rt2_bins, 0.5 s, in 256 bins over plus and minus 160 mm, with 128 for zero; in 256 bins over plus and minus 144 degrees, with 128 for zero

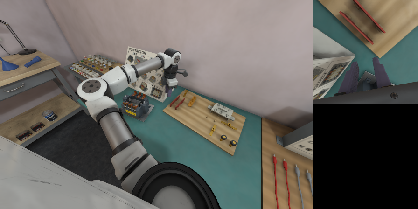R 740 129 121, 0 0 -100, -80 -59 0, 29. Base. Head 20 47. Camera 245 27 552, 64 23 -73, 34 -94 0

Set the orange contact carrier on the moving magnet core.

0 174 39 111 128 128 149 189 128 128 128 128 128
